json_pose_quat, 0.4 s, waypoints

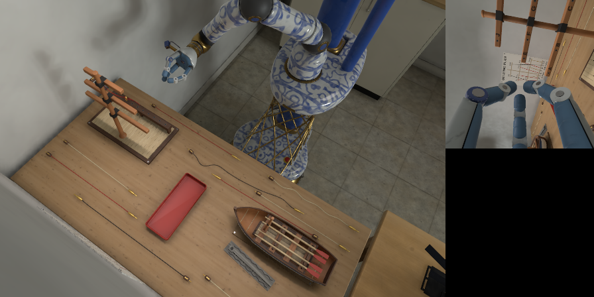R 499 -361 270, 100 0 1, 1 35 -94, 12, tips 0 -14 147, 12 7 147, -12 7 147. Base. Camera 1041 179 1152, -42 -22 -88, -55 83 6
{"arm": {"position": [0.499, -0.361, 0.270], "rotation": [0.584, -0.401, 0.578, -0.404], "gripper": 0.012, "thumb": [0.000, -0.014, 0.147], "index": [0.012, 0.007, 0.147], "middle": [-0.012, 0.007, 0.147]}, "base": [0.000, 0.000, 0.000]}

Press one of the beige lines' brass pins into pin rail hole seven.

{"arm": {"index": [0.013, 0.008, 0.147]}, "base": [-0.002, 0.070, 0.000]}
